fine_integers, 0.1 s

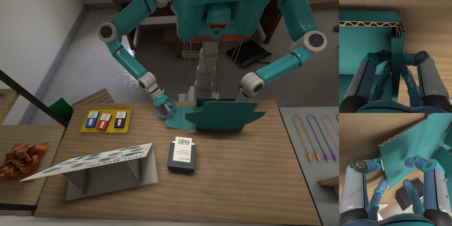R 459 -271 29, 42 46 -78, 68 41 61, 45, tips 0 -29 123, 29 0 123, 0 29 123, -28 0 123. L 484 97 38, 11 0 -99, -67 74 -8, 10, tips 0 12 122, 11 0 122, 0 -12 123, -12 0 122. Base. Camera 935 -213 810, -52 -6 -85, 0 100 -7
45902,-27071,2893,13136,24927,9526,4451,0,-2933,12300,2919,0,12282,0,2857,12271,-2803,0,12320,48430,9694,3763,-11056,28310,-640,1038,0,1214,12164,1117,0,12233,0,-1164,12254,-1227,0,12237,0,0,0

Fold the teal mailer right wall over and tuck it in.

46038,-26363,3600,14621,24101,9353,4460,0,-2969,12328,2949,0,12290,0,2882,12265,-1968,0,12092,48343,9461,3360,-11039,28379,-652,20,-100,-907,10751,-1981,-100,9831,-400,2337,9055,2375,-100,9034,-4,1,0
